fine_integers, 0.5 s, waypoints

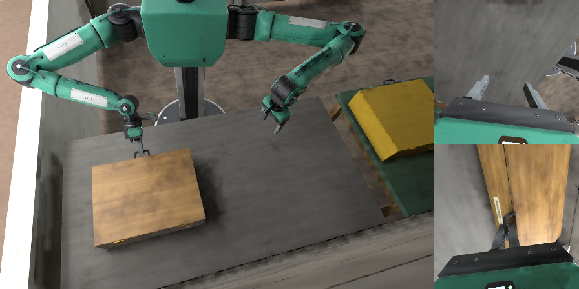R 509 -212 109, 61 12 -79, 77 16 62, 9. L 465 327 245, -1 0 -100, -87 -49 1, 80. Base. Camera 990 28 1092, -45 8 -89, 7 100 6
50917,-21197,10870,16620,20371,7033,877,46509,32671,24523,27124,-15772,-73,7973,0,0,0

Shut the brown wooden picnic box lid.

50947,-21413,10952,16796,20308,6972,2177,46505,32659,24521,27130,-15775,-73,7973,-4,-6,1
